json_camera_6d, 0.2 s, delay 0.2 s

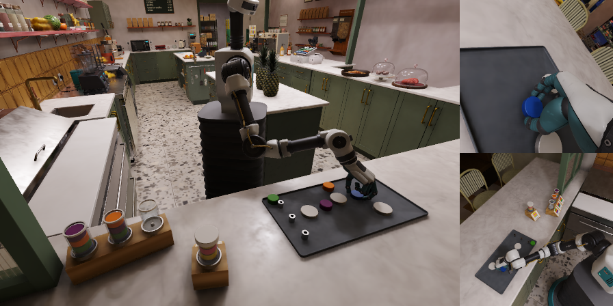R 478 149 862, 3 88 48, 80 27 -53, 40, tips 15 18 125, 24 73 126, 6 74 126, -10 40 66, -21 39 59. Base. Camera 580, -2 -88 -48
{"arm": {"position": [0.478, 0.149, 0.862], "rotation": [0.598, -0.400, 0.694, 0.801, 0.270, -0.535], "gripper": 0.040, "thumb": [0.015, 0.018, 0.125], "index": [0.024, 0.073, 0.126], "middle": [0.006, 0.074, 0.126], "ring": [-0.010, 0.040, 0.066], "little": [-0.021, 0.039, 0.059]}, "base": [0.000, 0.000, 0.000]}

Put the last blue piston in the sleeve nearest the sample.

{"arm": {"position": [0.477, 0.149, 0.862], "rotation": [0.598, -0.400, 0.694, 0.801, 0.270, -0.535], "gripper": 0.023, "thumb": [0.016, 0.031, 0.123], "index": [0.023, 0.068, 0.125], "middle": [0.006, 0.067, 0.124], "ring": [-0.010, 0.040, 0.064], "little": [-0.021, 0.039, 0.057]}, "base": [0.000, 0.000, 0.000]}
